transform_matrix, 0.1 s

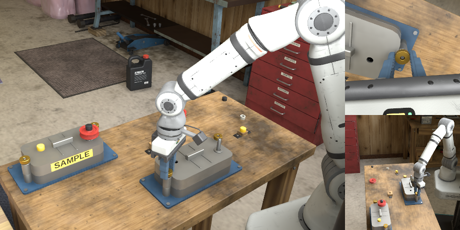R 325 356 89, 0 0 -100, -63 77 0, 27. Base. Camera -397 703 746, 77 -37 -51, -40 -91 6
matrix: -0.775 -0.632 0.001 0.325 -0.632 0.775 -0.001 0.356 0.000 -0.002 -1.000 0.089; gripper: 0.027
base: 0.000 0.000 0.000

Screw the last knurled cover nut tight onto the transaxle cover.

matrix: -0.973 -0.230 0.000 0.325 -0.230 0.973 -0.002 0.356 0.000 -0.002 -1.000 0.089; gripper: 0.022
